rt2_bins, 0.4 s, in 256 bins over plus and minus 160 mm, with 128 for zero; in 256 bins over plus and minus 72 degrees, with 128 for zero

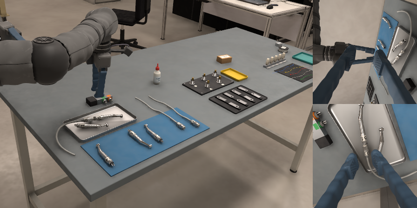R 649 -212 133, 2 13 -99, -37 -92 -13, 25. L 517 -13 226, 10 -96 -24, 7 25 -97, 34. Camera 44 -1035 678, 64 58 -50, 70 -71 7

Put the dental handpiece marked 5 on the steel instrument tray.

1 128 128 128 128 128 128 203 128 128 128 128 128 128 185
